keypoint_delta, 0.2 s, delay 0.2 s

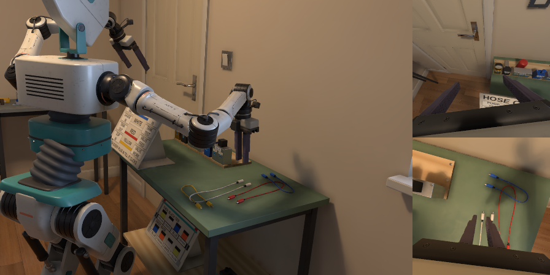R 161 453 1342, 8 99 7, 61 1 -79, 27. L -327 170 1823, 40 79 45, 75 0 -67, 128. Base. Camera 551, 1 27 96, 100 -5 0

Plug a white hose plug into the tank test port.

R502502496504501500505500501 L500500500500500500500500500 B500500500
